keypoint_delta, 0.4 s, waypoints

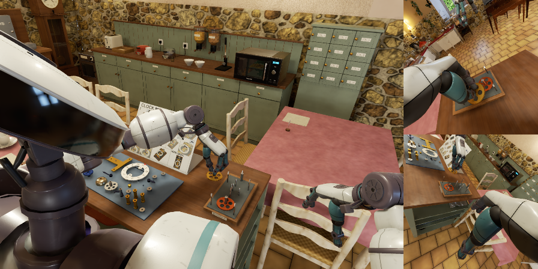R 384 587 511, 0 100 -1, -21 1 98, 119, tips 21 -14 152, 30 130 154, 6 130 155. L 77 664 846, 2 100 -3, -91 3 42, 1, tips 21 -46 153, 34 -67 155, 9 -69 154. Base. Camera 837, 2 50 86, 100 -3 0

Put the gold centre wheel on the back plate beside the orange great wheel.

R500500499500501501500500501t500500500i500500500 L575508481506501499496501501t501494498i499504499m500502499 B500500500
